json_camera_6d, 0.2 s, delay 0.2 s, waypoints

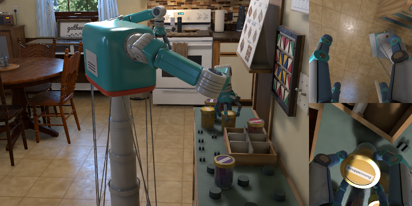R 349 54 1638, 20 89 40, -92 4 39, 68, tips 0 -42 123, 40 0 123, 0 40 123, -41 0 123. L 32 -341 2137, 2 95 32, 83 16 -53, 126, tips 0 73 123, 73 0 123, 0 -73 123, -73 0 123. Base. Camera 687, -2 -95 -32
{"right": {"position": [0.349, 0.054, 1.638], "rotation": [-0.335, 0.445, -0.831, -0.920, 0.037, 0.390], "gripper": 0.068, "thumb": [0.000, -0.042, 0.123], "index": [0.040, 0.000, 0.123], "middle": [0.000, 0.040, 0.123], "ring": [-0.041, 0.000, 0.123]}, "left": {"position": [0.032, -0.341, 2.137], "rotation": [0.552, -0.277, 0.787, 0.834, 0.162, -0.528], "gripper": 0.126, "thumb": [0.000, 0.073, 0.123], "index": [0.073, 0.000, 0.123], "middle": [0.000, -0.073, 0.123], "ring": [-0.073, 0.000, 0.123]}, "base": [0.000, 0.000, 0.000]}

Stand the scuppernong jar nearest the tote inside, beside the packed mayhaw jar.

{"right": {"position": [0.349, 0.053, 1.638], "rotation": [-0.335, 0.445, -0.831, -0.920, 0.036, 0.390], "gripper": 0.048, "thumb": [0.000, -0.017, 0.116], "index": [0.008, 0.000, 0.111], "middle": [0.000, 0.008, 0.111], "ring": [-0.006, 0.000, 0.111]}, "left": {"position": [0.033, -0.341, 2.138], "rotation": [0.562, -0.274, 0.780, 0.827, 0.167, -0.537], "gripper": 0.126, "thumb": [0.000, 0.073, 0.123], "index": [0.073, 0.000, 0.123], "middle": [0.000, -0.073, 0.123], "ring": [-0.073, 0.000, 0.123]}, "base": [0.000, 0.000, 0.000]}
